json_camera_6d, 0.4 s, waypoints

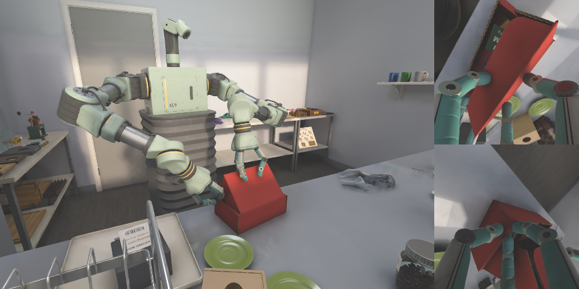R -4 184 741, 55 65 53, 64 -73 23, 16, tips 0 -15 147, 17 9 148, -11 9 146. L 111 105 751, 14 99 7, 99 -15 1, 56, tips 0 36 146, 32 -18 147, -32 -18 146. Base. Camera 1238, -2 -96 -27
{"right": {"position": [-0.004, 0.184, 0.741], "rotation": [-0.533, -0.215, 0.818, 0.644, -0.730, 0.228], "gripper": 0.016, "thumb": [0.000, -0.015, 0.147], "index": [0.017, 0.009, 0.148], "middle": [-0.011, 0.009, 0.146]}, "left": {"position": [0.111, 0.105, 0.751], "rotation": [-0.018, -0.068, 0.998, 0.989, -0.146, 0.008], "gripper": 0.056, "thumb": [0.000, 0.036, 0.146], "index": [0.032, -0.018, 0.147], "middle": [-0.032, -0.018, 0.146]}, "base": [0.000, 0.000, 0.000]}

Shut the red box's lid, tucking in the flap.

{"right": {"position": [-0.004, 0.191, 0.743], "rotation": [-0.533, -0.220, 0.817, 0.652, -0.723, 0.231], "gripper": 0.000, "thumb": [0.000, -0.015, 0.147], "index": [0.003, 0.003, 0.142], "middle": [-0.018, 0.003, 0.149]}, "left": {"position": [0.111, 0.108, 0.751], "rotation": [-0.016, -0.057, 0.998, 0.988, -0.153, 0.007], "gripper": 0.054, "thumb": [0.000, 0.036, 0.147], "index": [0.029, -0.018, 0.147], "middle": [-0.030, -0.019, 0.146]}, "base": [0.000, 0.000, 0.000]}
